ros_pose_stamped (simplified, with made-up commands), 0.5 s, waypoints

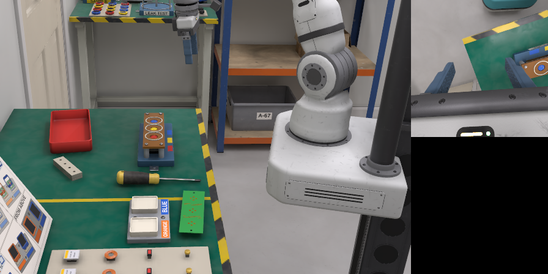R 440 -247 196, -12 -1 -99, -5 100 0, 82. Base. Camera 134 1241 691, 15 -88 -45, -98 -19 4
pose: {position: {x: 0.4400, y: -0.2465, z: 0.1958}, orientation: {x: 0.024, y: -0.998, z: 0.003, w: 0.060}}
gripper: {position: 0.0825}
base: {forward: 0.0000, left: 0.0000, turn_left: 0.000}

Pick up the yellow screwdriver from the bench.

pose: {position: {x: 0.4747, y: -0.0474, z: 0.1529}, orientation: {x: 0.073, y: -0.977, z: 0.015, w: 0.200}}
gripper: {position: 0.0565}
base: {forward: -0.0012, left: 0.0000, turn_left: 0.000}
